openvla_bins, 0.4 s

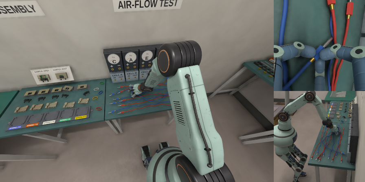R -44 1 846, -50 16 85, 21 -93 30, 10, tips 0 -16 132, 8 5 130, -11 8 133. Base. Head -10 54. Camera 693, 0 -59 -81

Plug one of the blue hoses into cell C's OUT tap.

128 125 124 128 128 128 0 128 128 128 129 128 129 128 128 128 128 128 128 128 128
